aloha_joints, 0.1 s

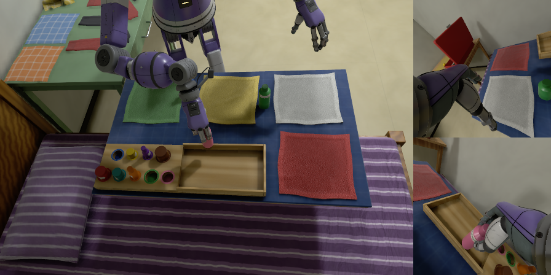R joints 66 26 -59 94 23 -81 57, 560 -76 157, 0 0 -100, 100 -5 0, 32, tips 15 21 124, 24 69 126, 6 68 125, -10 43 55. L joints 5 51 21 138 39 -95 42, 363 359 243, 0 0 -100, -94 -34 0, 96, tips 15 12 123, 21 -106 124, 4 -106 125, -13 -107 122. Torso joints 497. Base. Camera 1094 -92 992, -52 2 -85, 25 96 -13
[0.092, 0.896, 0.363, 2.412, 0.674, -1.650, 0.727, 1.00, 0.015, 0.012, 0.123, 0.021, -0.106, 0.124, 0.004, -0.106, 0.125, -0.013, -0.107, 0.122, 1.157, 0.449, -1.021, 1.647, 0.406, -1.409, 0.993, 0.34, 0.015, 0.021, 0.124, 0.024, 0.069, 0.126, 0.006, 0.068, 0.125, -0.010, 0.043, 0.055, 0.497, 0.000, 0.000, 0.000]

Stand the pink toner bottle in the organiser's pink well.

[0.092, 0.897, 0.363, 2.412, 0.674, -1.650, 0.728, 1.00, 0.015, 0.012, 0.123, 0.021, -0.106, 0.124, 0.004, -0.106, 0.125, -0.013, -0.107, 0.122, 1.164, 0.485, -0.984, 1.591, 0.427, -1.375, 0.967, 0.18, 0.016, 0.038, 0.121, 0.023, 0.059, 0.123, 0.006, 0.061, 0.123, -0.010, 0.043, 0.055, 0.497, 0.000, 0.000, 0.000]
